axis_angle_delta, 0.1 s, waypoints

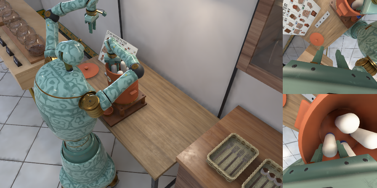R 412 50 353, 0 0 -100, 68 -73 0, 41. L 409 267 570, -6 10 -99, -85 -52 0, 39. Base. Camera -256 -1067 1429, 44 54 -72, 77 -64 -1

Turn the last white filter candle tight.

right position: 0.0 0.1 0.0; rotation: 0.00 0.00 -1.00 51.5; gripper: 3.5
left position: 0.0 0.0 0.0; rotation: 0.34 -0.10 -0.93 0.5
base: 0.0 0.1 0.0
